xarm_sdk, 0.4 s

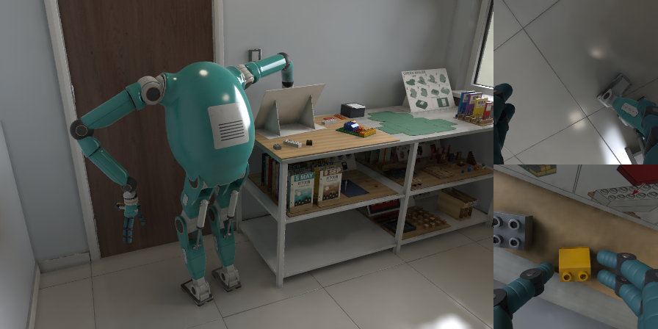R 277 -747 807, -2 0 -100, -30 95 0, 45, tips 0 -31 145, 12 30 146, -12 31 146. L -8 395 521, 0 -1 -100, 67 -75 1, 126, tips 0 75 145, 12 -74 147, -12 -74 147. Base. Camera -1570 866 1480, 76 -53 -38, -58 -82 0
right.set_servo_cartesian([277.4, -747.2, 806.6, 179.8, -0.9, -162.5])
right.set_gripper_position(303)
right.move_thumb(0.0, -31.5, 145.3)
right.move_index(11.5, 30.2, 146.0)
right.move_middle(-11.5, 30.8, 146.4)
left.set_servo_cartesian([-8.0, 395.4, 521.0, 179.5, 0.2, 41.7])
left.set_gripper_position(850)
left.move_thumb(0.0, 75.1, 145.5)
left.move_index(11.5, -74.0, 146.6)
left.move_middle(-11.5, -74.0, 146.6)
base.move(0.0, 0.0, 0.0)

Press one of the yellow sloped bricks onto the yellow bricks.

right.set_servo_cartesian([277.2, -748.5, 807.6, 179.3, -1.0, -162.5])
right.set_gripper_position(206)
right.move_thumb(0.0, -23.0, 145.3)
right.move_index(11.5, 23.6, 146.0)
right.move_middle(-11.5, 22.6, 146.4)
left.set_servo_cartesian([-7.7, 395.2, 520.8, 179.5, 0.2, 41.7])
base.move(-0.2, 0.0, 0.0)
